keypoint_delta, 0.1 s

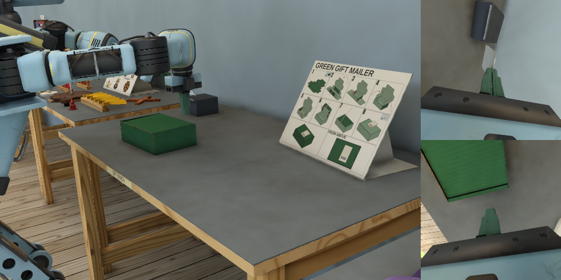R -102 337 1533, 0 100 1, 82 0 57, 0. L -171 285 1921, 73 52 44, 43 -86 29, 0. Base. Camera 473, -2 28 96, 100 6 0

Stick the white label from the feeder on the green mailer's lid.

R508500496500500499500500499 L491498444497506501496505500 B500500500
